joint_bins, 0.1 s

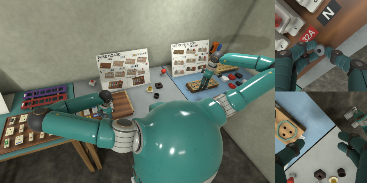R joints 33 119 -33 122 -69 71 66, 302 -443 173, 1 -1 -100, -74 67 -1, 63, tips 0 -40 145, 12 39 147, -12 40 147. L joints 68 82 -73 137 -111 77 -66, 336 275 48, 15 7 -99, -76 -63 -16, 10, tips 0 14 145, 12 -16 147, -12 -11 146. Torso joints 484. Base. Camera -220 305 856, 63 -28 -72, -35 -93 6

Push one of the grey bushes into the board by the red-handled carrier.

128 128 128 128 128 128 128 128 128 128 128 128 128 128 128 128 128 128 128 128 127 128 127 127 0 128 128 128 128 128 128 128 129 129 128 128 128 128
